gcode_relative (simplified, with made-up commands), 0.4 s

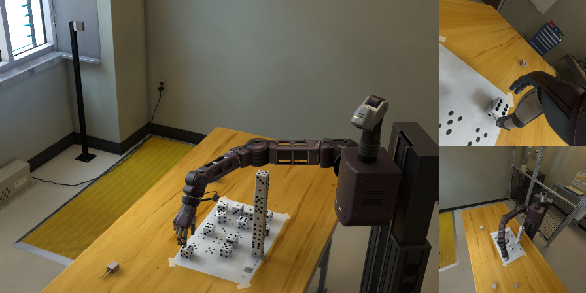R 631 -21 76, -1 0 -100, 48 88 0, 57, tips 13 4 105, 20 74 106, 5 74 105, -8 34 55, -18 33 50. Base. Camera 661 1537 1261, -7 -88 -47, -100 7 2

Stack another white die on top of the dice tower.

G91 G1 X3.4 Y0.2 Z-13.4 A0.3 B-0.3 C0.1 S57.7
